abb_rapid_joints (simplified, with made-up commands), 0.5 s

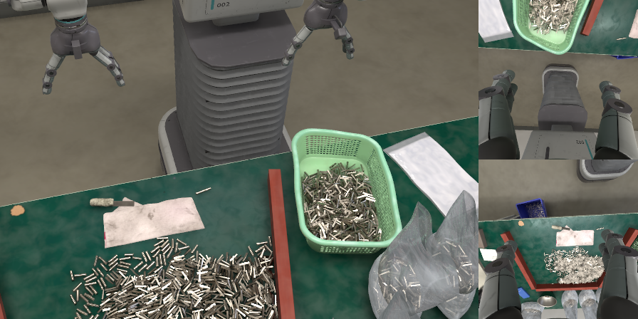R joints 20 129 -4 96 -51 89 92, 483 -469 331, -1 0 -100, 0 100 0, 126, tips 0 -75 146, 12 74 147, -12 74 147. L joints 123 29 -83 94 -72 104 -22, 494 48 314, -2 0 -100, 0 -100 0, 126, tips 0 75 145, 12 -74 147, -12 -74 147. Torso joints 148. Camera 1475 -463 1215, -61 21 -76, 28 96 5
T_ROB_R: MoveAbsJ [19.7,128.8,-3.8,96.0,-51.1,88.6,92.3], v10, fine, tool0;
T_ROB_R: g_MoveTo 126.1;
T_ROB_R: Set_thumb [0.0,-74.9,145.6];
T_ROB_R: Set_index [11.5,73.6,146.7];
T_ROB_R: Set_middle [-11.5,73.6,146.7];
T_ROB_L: MoveAbsJ [123.5,28.9,-83.3,94.0,-71.7,104.4,-21.5], v10, fine, tool0;
T_ROB_L: g_MoveTo 126.1;
T_ROB_L: Set_thumb [0.0,75.1,145.4];
T_ROB_L: Set_index [11.5,-74.0,146.6];
T_ROB_L: Set_middle [-11.5,-74.0,146.6];
Set_torso [147.9];

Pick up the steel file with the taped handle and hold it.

T_ROB_R: MoveAbsJ [31.9,130.4,-8.0,99.0,-49.9,90.7,91.7], v100, fine, tool0;
T_ROB_L: MoveAbsJ [123.6,27.8,-73.5,96.8,-73.6,111.0,-16.0], v100, fine, tool0;
Set_torso [98.5];
